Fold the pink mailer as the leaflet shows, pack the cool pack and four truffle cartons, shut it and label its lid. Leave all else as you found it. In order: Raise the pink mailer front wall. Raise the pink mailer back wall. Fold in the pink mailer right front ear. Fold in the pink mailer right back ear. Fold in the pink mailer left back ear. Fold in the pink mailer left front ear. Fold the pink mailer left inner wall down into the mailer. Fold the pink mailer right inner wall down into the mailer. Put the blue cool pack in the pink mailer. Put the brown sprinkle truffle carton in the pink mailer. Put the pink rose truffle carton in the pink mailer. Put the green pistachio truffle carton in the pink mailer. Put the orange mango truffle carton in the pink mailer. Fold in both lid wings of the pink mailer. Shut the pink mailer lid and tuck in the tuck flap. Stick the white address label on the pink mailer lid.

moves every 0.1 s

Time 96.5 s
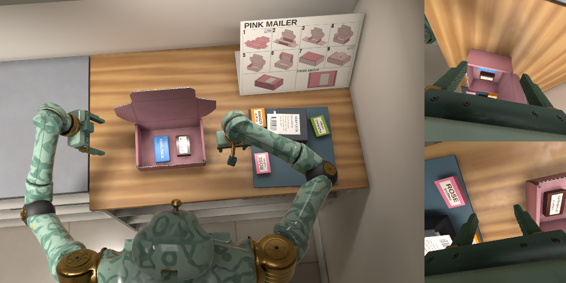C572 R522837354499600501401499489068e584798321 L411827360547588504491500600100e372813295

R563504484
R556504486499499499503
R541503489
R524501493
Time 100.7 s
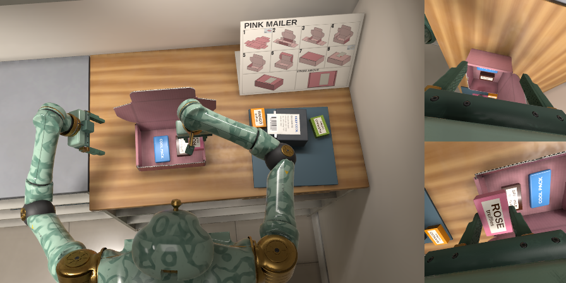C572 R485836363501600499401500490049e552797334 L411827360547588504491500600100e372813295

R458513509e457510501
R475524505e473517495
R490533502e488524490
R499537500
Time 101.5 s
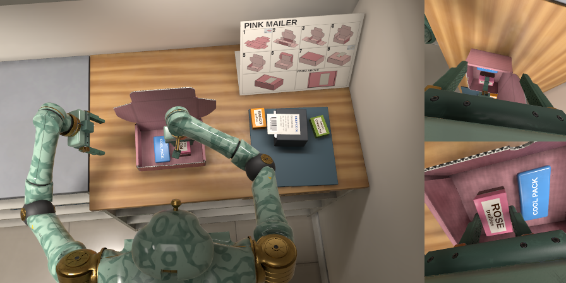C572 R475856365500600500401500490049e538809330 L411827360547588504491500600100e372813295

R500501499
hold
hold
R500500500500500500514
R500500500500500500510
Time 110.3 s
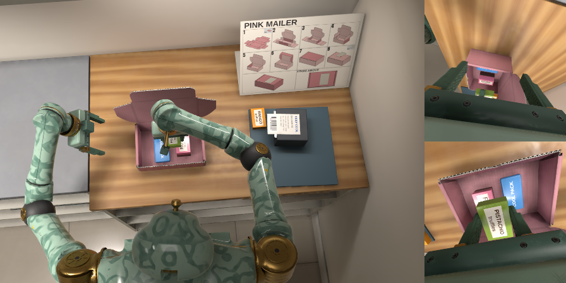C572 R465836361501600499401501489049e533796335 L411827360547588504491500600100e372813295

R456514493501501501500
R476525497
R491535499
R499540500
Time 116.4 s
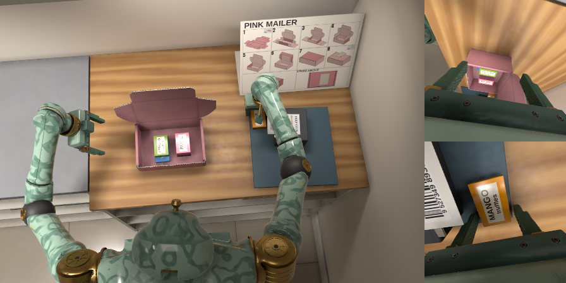C572 R544860397500600500400500493067e565806327 L411827360547588504491500600100e372813295

hold
hold
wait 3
R500495499
R498489499
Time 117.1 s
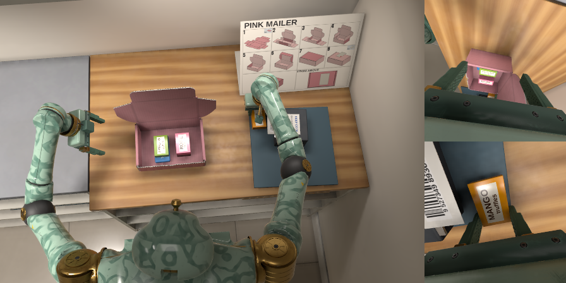C572 R544860397500600500400500493049e565806327 L411827360547588504491500600100e372813295

R494479499
R490471499
R488461498
R487454497
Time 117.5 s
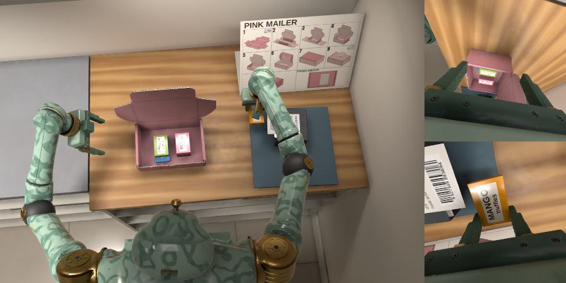C572 R540846396500600500400500493049e566802329 L411827360547588504491500600100e372813295

R485456492
R483463484
R478478470
R473492457e517505490
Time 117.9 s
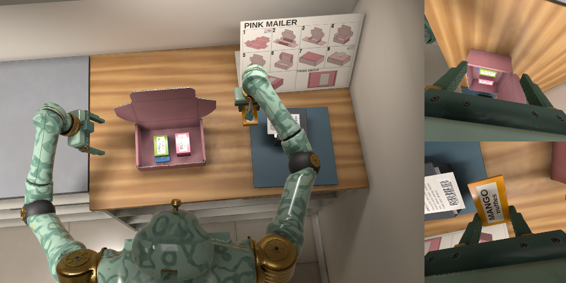C572 R532833388501600501400501493049e569797329 L411827360547588504491500600100e372813295

R468502452499499501500
R463504456
R454503470
R444502483e469500513
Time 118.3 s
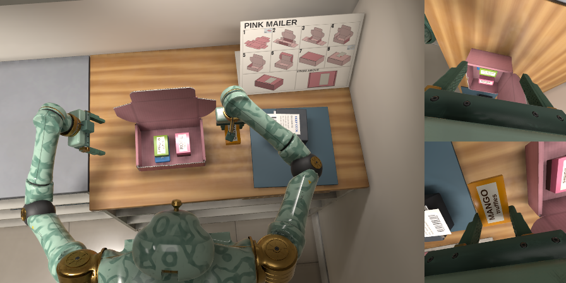C572 R518835373500600501400500492049e571799328 L411827360547588504491500600100e372813295

R437501492499499500500e456501516
R436501495e451500514
R437500496e449498511
R438500495e447498507
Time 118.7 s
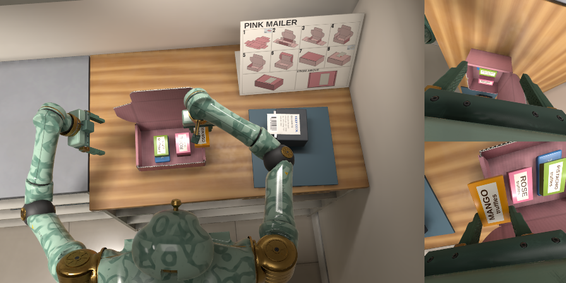C572 R489835370501600499400501491049e551799334 L411827360547588504491500600100e372813295

R438500495501499501500e446498504
R438500496e444496500
R441502497e444495496
R447505497e448496492
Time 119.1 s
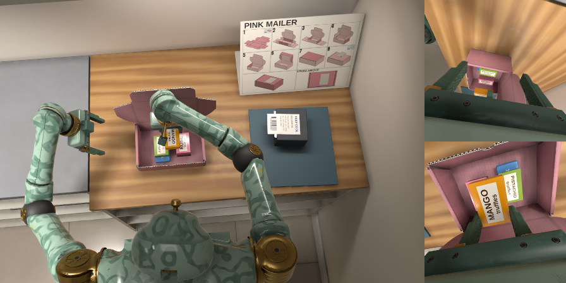C572 R464836369501600499400500490049e528797334 L411827360547588504491500600100e372813295

R461516497
R478526498
R492532499
R498531500
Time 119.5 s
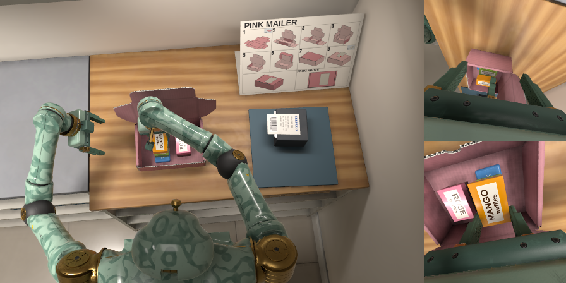C572 R456847368500600500400500490049e516799330 L411827360547588504491500600100e372813295

R500522500
R500512500
R501505500
hold
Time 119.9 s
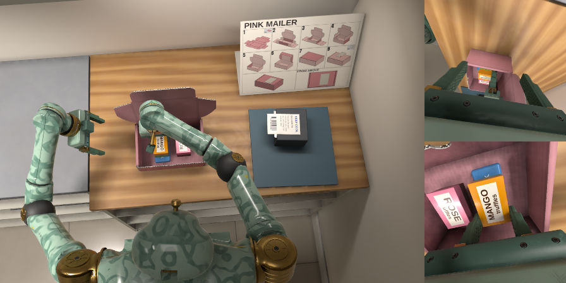C572 R456852368500600500400500490049e516802328 L411827360547588504491500600100e372813295

hold
hold
R500499499500500500514
R500499499500500500510
hold
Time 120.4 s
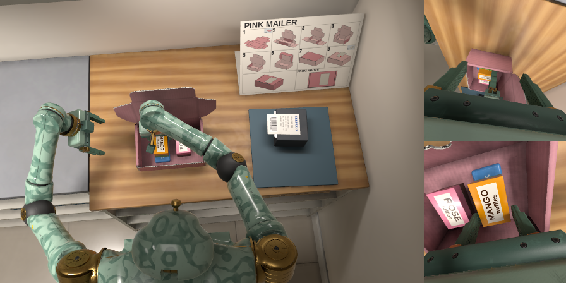C572 R456852368500600500400500490059e516802328 L411827360547588504491500600100e372813295

hold
R500495500
R500486500
R501473500
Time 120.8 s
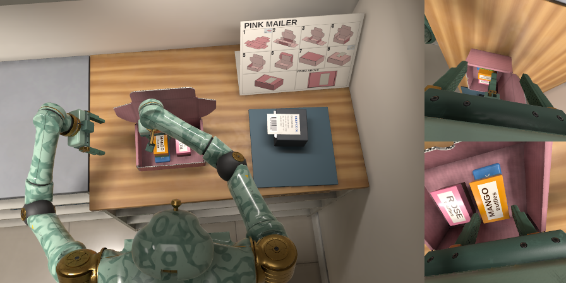C572 R455848368500600500400500490059e516801329 L411827360547588504491500600100e372813295

R504460499500501501504
R513455500499505505500
R529459500497510511500
R543466501495515517495
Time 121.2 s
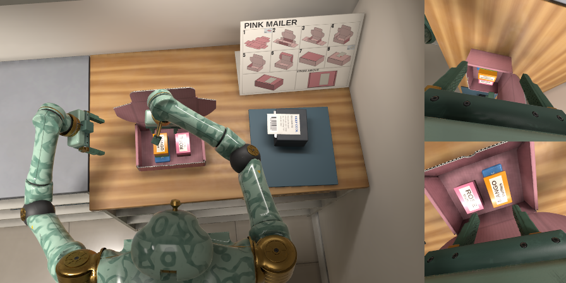C572 R461833368492600500400492497063e526797334 L411827360547588504491500600100e372813295

R553470501495519521500
R555472500494521522497e575515492
R555473500494521522500e569516484
R555474500494521522496e565515477
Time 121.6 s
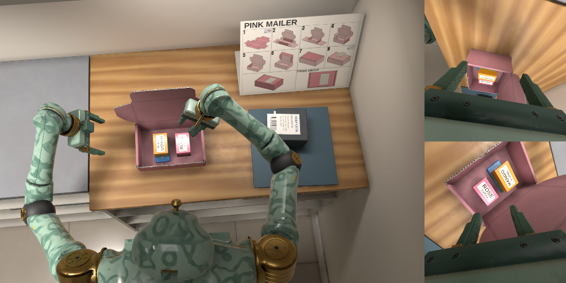C572 R483821369462592500411463526054e557802331 L411827360547588504491500600100e372813295

R556473500494521522500e561514471
R551473503492521523496
R542474508489520523500
R526477516484518524500
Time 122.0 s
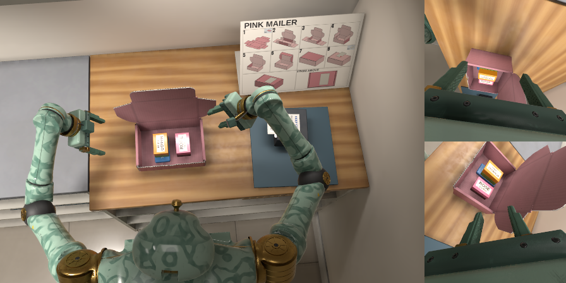C572 R503809370435576506438443554046e578807320 L411827359547588504491500600100e372813295

R510478525478516526500
R499479530474514527500e488503506
R495479531474514526500e483504509
R496483527477512523500
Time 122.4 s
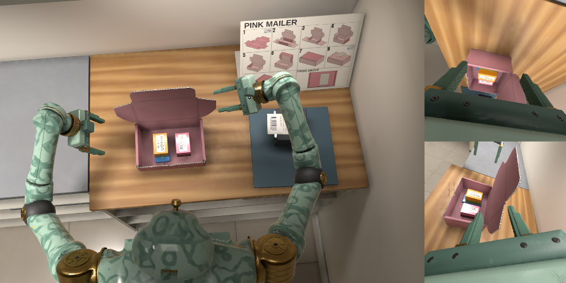C572 R505801382412548501474451583046e576808321 L411827360547588504491500600100e372813295

R497487520483510517500
R498491513489506511500
R499496506496503505500
hold
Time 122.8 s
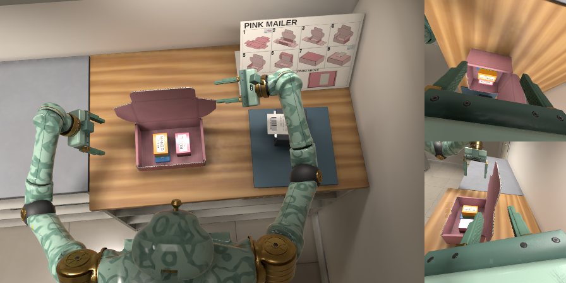C572 R504797388405532502489463592046e573808323 L411827360547588504491500600100e372813295

R500500499
hold
R496500501499500501500 L502497505500499497503
R488501504498500503500 L504493514499498493500
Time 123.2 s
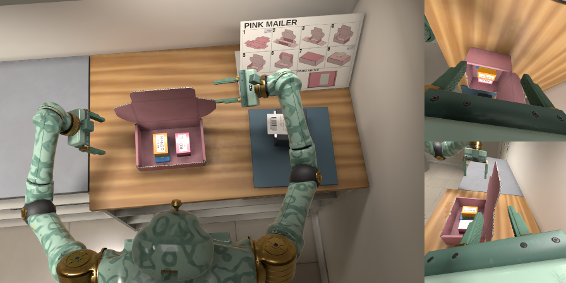C572 R503797388405531502490463592046e572809323 L412826361549587504490501599103e372813296

R477502505498499504500 L508487529498497488473
R466504505498499504500 L513481543498495482500e528490531
R462506502498499504500 L518484544498494480466e534493531
R464507497 L523497533498495485500
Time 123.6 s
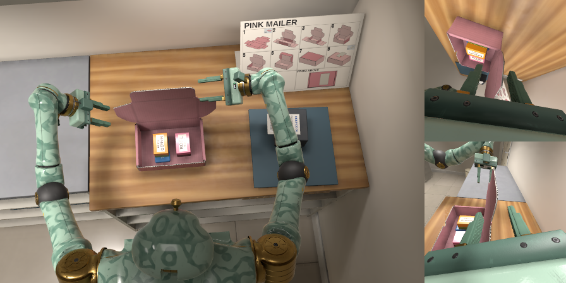C572 R489799390403526499490466593046e564810325 L417821377568573505485508599048e382810307

R475505492500500500483 L527511519499497492496
R488502490500501500500 L529521509
R497501490500501500471 L526523503
R500501493500500500500 L520519501
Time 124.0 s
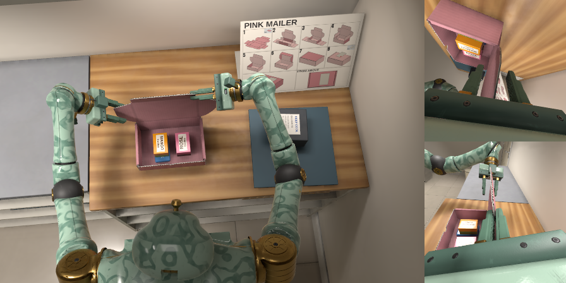C572 R484801386404526500491466594002e562813324 L428829381571570505484509598044e392814310

R500499496 L512511501501499500460
L505504500501500500460
L501500499500500500486
hold
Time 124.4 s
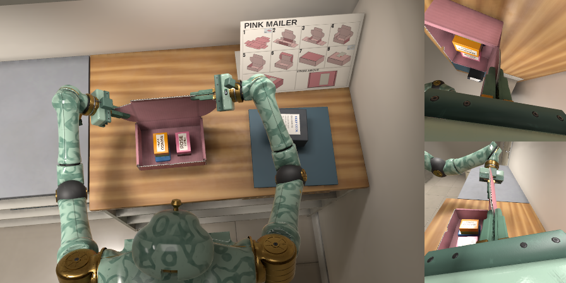C572 R485801386404527500491466594001e562814324 L430831381571570506484508598002e394816309

hold
hold
R500500497507500501500
R500501495515500502500
R501503493526499503500e495523485
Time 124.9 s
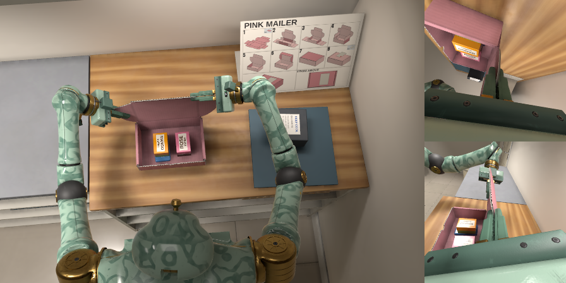C572 R485801385403526502491461592001e563816322 L430831381571570506483508598002e394816309

R500505491534499504500e491528480
R500507491539499504500e488530476
R500508491541499504500e485529475
R500509493541499504500e481527476
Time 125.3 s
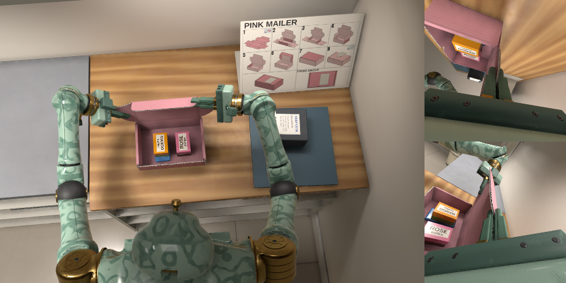C572 R485804382402516514494418556001e558828313 L430831381571570507483507598002e394816309

R500510494541499504500e478524478
R500510496540499504500e476520481
R499510497540499504500
R499511499540499504500
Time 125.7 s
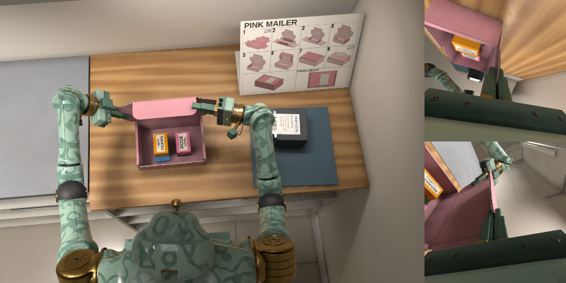C572 R485808381402501519500400502001e549836304 L430831381571570507483508598002e394816309

R499511501540499504500
R499510502538500503500
R499508502533500503500e481499502
R499504500522500502500
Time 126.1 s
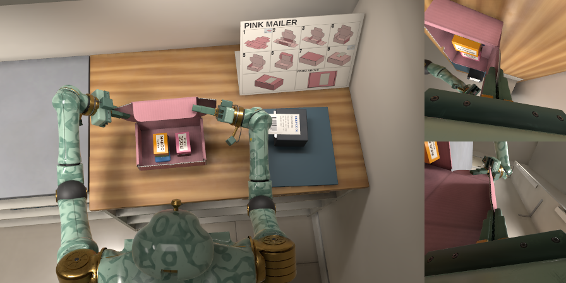C572 R485812381402487515505410456001e541838303 L430831381571570506483508598002e394816309

R499500499511500501516
R501495497
R506492495503499500540
R522490493505499500500
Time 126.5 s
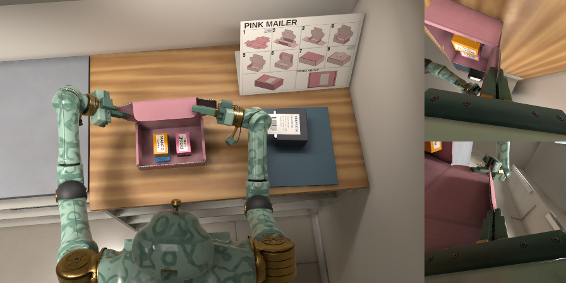C572 R485812381402484514505418443010e540838303 L431831381572570506484508598002e394816309

R538491493507498499538
R543495496509494495500
R539498500512488490500
R531501505515482482500
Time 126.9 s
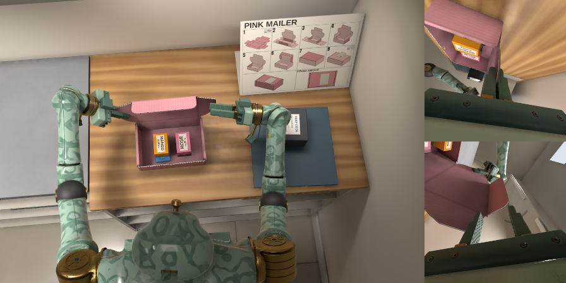C572 R501809379401490504505426433048e553834307 L430831381571570506483509598002e394816310

R525504509517478476500
R522506510518476473500
R521506510519477472496
R515507510522482473500
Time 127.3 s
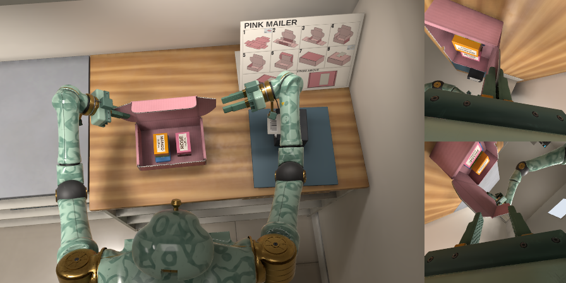C572 R510812383405522477506441419048e562809326 L430831381571570506483509598002e394816310

R506509510525488476500e490475516
R494512509529494479500e485502503
R485513509530498482500e482520494
R479517505524500488500
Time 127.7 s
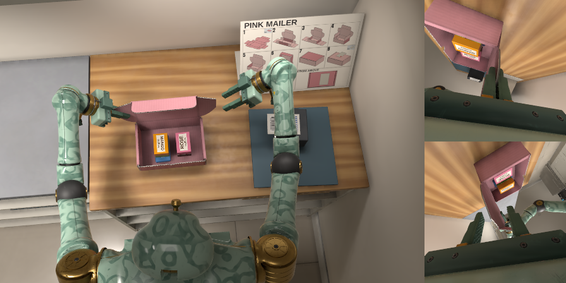C572 R510816388425563483504479402044e557806329 L430831381571570506483509598002e394816310

R475522502514500493500
R474525499506500497500
R474524497
R479520497
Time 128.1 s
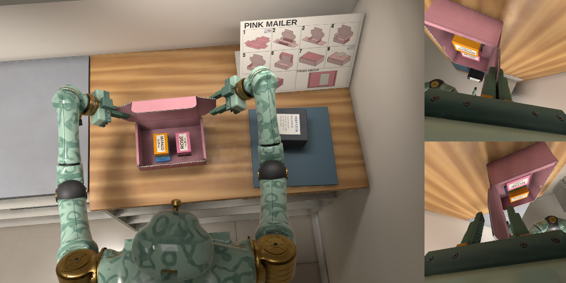C572 R501825388429570491503491400044e548815326 L430831381571570506483509598002e394816310

R486514498500500500460
R493506498500500500460
R498502499500501500467
hold
